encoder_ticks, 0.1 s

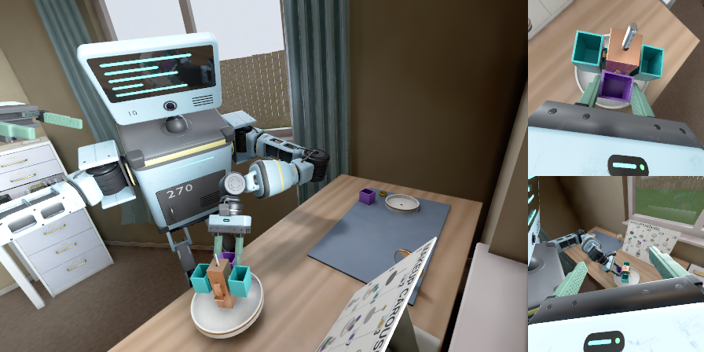R joints 102 64 0 121 -59 85 8, 342 -266 547, 48 81 -34, 87 -49 6, 110. L joints 104 26 -83 124 -130 75 52, 451 -25 133, 41 -43 -81, -72 -69 0, 49. Torso joints 376. Base. Camera 965 -141 589, -81 42 -40, 51 85 -14
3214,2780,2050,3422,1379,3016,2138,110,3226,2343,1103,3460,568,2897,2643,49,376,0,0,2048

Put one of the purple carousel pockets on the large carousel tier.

3213,2780,2050,3422,1379,3016,2138,110,3232,2374,1106,3441,628,2831,2521,44,376,0,0,2048
